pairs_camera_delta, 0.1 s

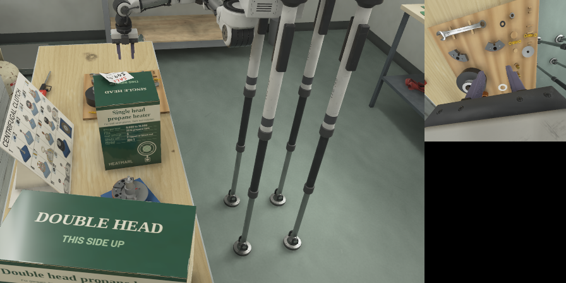R -387 -385 1774, -7 77 64, 97 -9 21, 46. Base. Camera 1035, 6 -77 -64

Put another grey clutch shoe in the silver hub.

position x=-6 y=+17 z=+48 rotation rx=+0.2 ry=+1.2 rz=+0.9 | base forward=+0 left=+0 turn_left=+0.0
